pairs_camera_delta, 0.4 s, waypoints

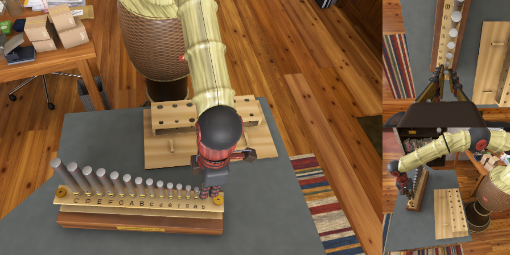R 42 162 716, -3 58 81, -16 -81 57, 11. Camera 860, 2 -59 -81

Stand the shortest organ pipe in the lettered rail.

position x=-1 y=+5 z=+7 rotation rx=-0.3 ry=+0.5 rz=+0.4 grip=-11
